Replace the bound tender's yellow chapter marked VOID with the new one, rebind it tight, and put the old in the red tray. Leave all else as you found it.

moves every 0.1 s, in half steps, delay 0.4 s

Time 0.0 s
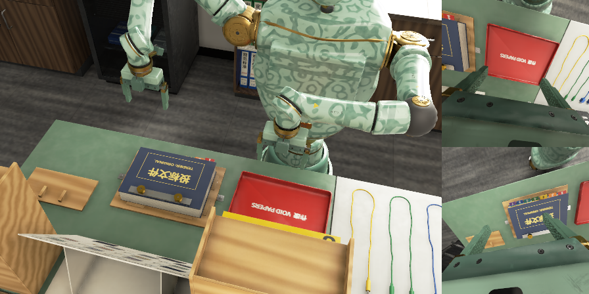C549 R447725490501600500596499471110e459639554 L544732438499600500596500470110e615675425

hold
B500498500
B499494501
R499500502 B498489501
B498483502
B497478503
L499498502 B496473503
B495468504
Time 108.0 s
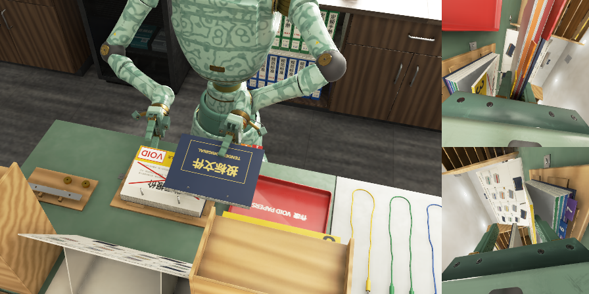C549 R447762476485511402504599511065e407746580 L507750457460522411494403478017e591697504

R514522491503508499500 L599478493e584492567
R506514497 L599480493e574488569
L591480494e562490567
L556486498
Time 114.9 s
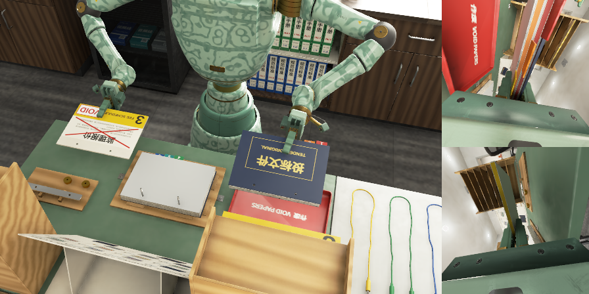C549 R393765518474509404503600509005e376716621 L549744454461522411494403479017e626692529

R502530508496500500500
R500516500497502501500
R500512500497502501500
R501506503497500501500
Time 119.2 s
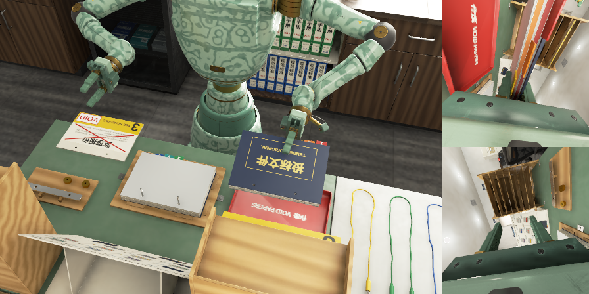C549 R399723495457514411506599512059e379723597 L549744454461522411494403479017e626692529

R536436436498514499500
R536434436498514499500
R535434435499514502500
R528446447499512502500
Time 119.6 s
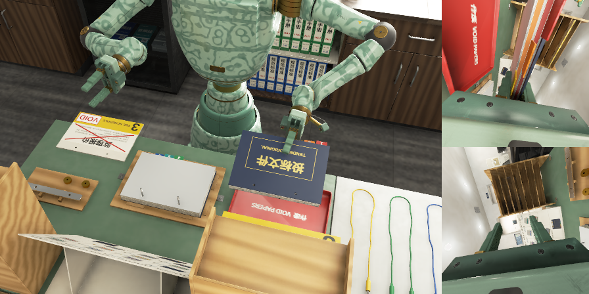C549 R407709480447514416507599512059e393728572 L549744454461522411494403479017e626692529

R516470474
R504492497498502499500
hold
hold
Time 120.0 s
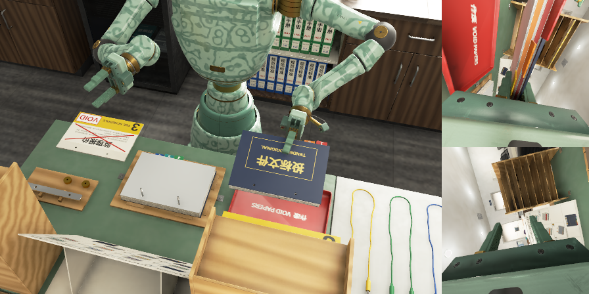C549 R415695465438514423508599511059e408723552 L550744454461522411494403479017e626692529

hold
R499498502
hold
hold
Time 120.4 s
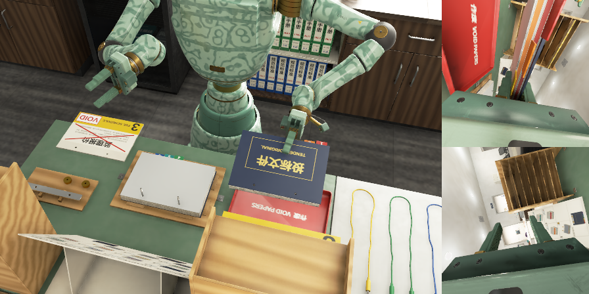C549 R416693463437514424509599511059e410722551 L549744454461522411494403479017e626692529

B502502504
B506506509
B509511515
B512515521
B516519526
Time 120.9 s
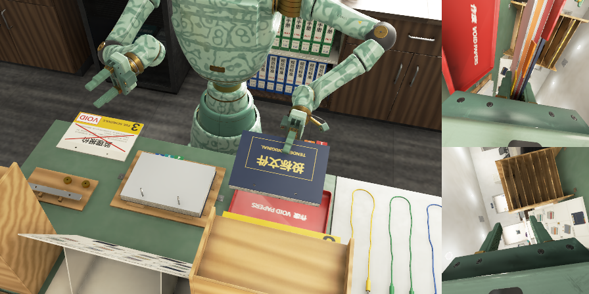C549 R416693462437514424509599511059e410722550 L550744454461522411494403479017e626692530

B519522531
B520524535
B522526538
B524529540
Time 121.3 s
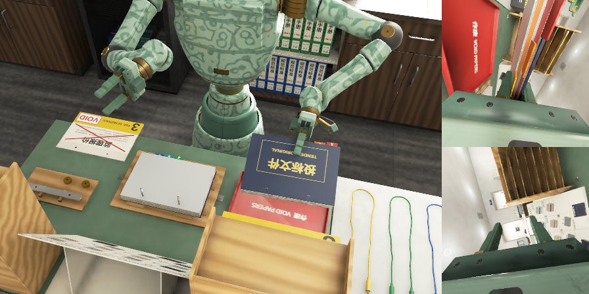C549 R429693452441514420508599511059e419722538 L562744451466522409495403478017e636692530

B525530541
B525530542
B524529541
B523527539
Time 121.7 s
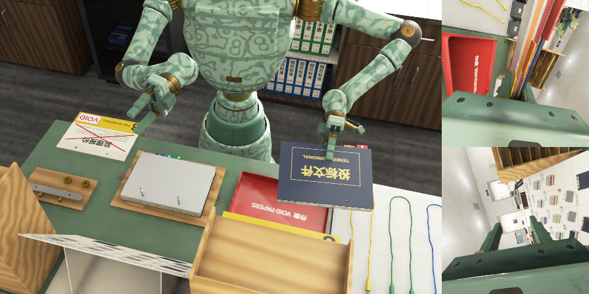C549 R455693432450514414507599512059e436722515 L587744446476522405497403478017e653692533

B522526537
B520524533
B517521529
B514517525
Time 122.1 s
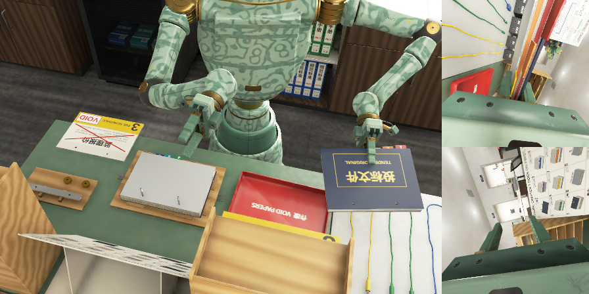C549 R488693413461514409505599513059e458722493 L618744443488522403500403478017e671692538

B511513519
B508509513
B505505507
hold
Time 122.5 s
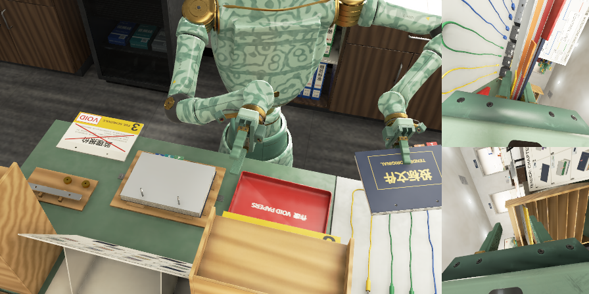C549 R515693401471514405504599513059e476722479 L641744444498522403502403478017e684692543

hold
hold
hold
hold
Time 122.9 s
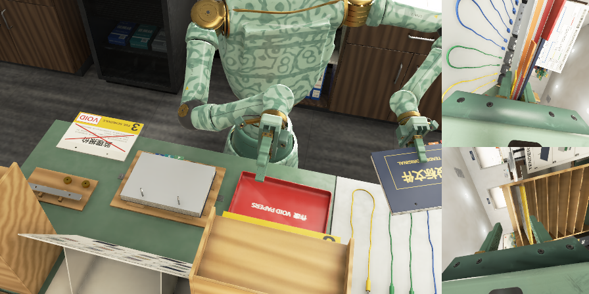C549 R525693397474514404503599513059e482722475 L649744445501522403503403478017e688692545

L499498502500500500500
hold
hold
hold
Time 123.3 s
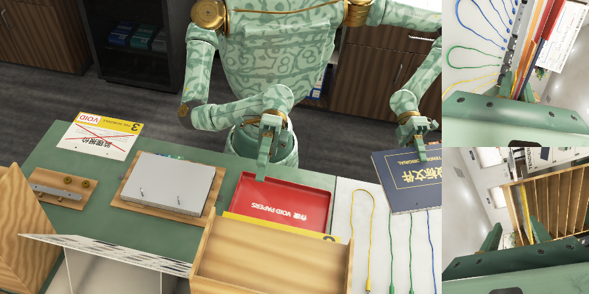C549 R524693397474514404503599513059e481722475 L649744445501522403503403478017e687692545

hold
hold
hold
hold
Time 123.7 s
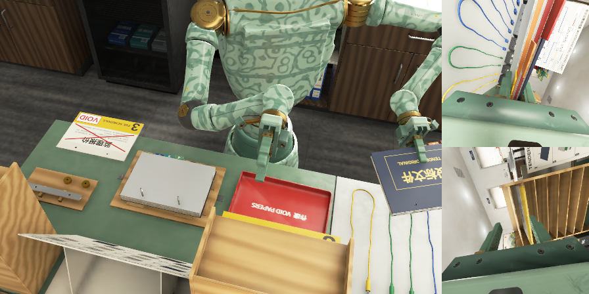C549 R524693397474514404504599513059e481722475 L649744445501524403503403476017e687692544

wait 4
R503518468495500502491
R510538435487502502481
R511544424485502503500
R512542427486500504495
R504532437489498503500
R498518444492498502500
R494510456
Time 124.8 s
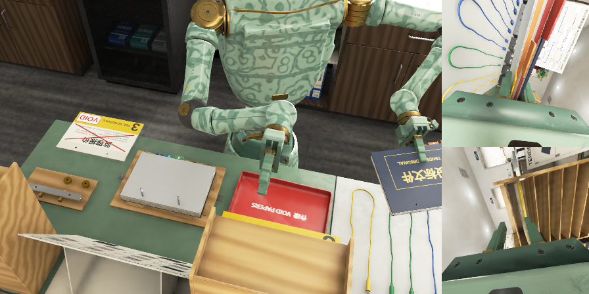C549 R526700386472506404502600506040e483720474 L649744445501524403503403476017e687692545

R490502463500500500496
R488498467e506474489
R491498470
R491496482
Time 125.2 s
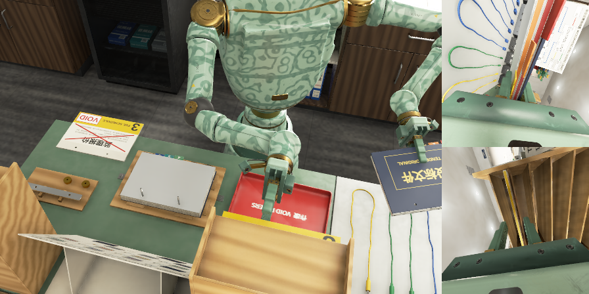C549 R526705373472500404500600500035e487716472 L649744445501524403503403476017e687692545

R497496496500498500500
hold
R498498504500500500469
hold
